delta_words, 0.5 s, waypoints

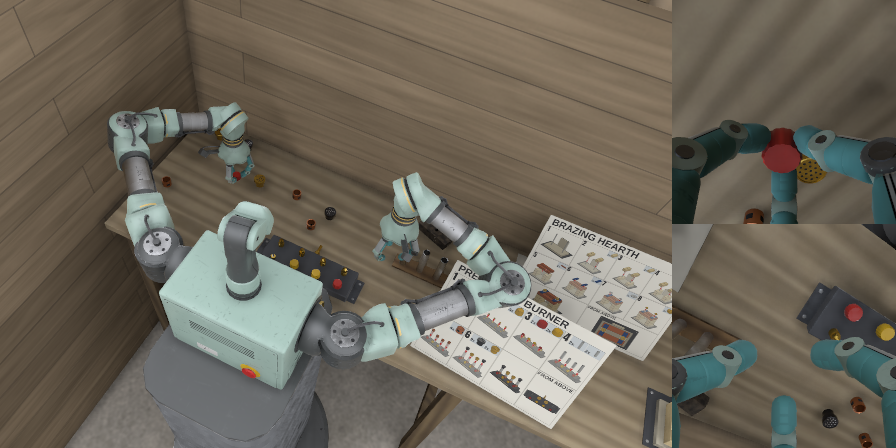R 256 1120 727, 0 100 0, -91 0 42, 41, tips 0 -29 147, 25 14 147, -25 14 147. L -186 1280 1085, 0 100 1, -70 0 71, 20, tips 0 16 146, 16 -9 146, -17 -9 146. Base. Camera 2232, 8 81 58, 99 -10 0

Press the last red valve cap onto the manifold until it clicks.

R right 0 open 1i500500501m500500501 L right 123 up 13 near 170 cw 20 close 15t500486493i482509490m518512489 B500500500
